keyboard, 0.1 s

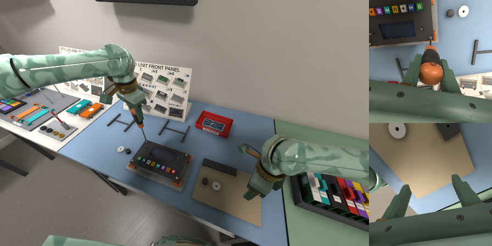R 232 477 156, 1 100 -1, 64 1 77, 73. L -186 357 383, 0 100 0, -77 0 64, 31. Base. Camera 573, 0 72 69, 100 0 0

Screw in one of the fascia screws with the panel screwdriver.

L> a1 q13 x31
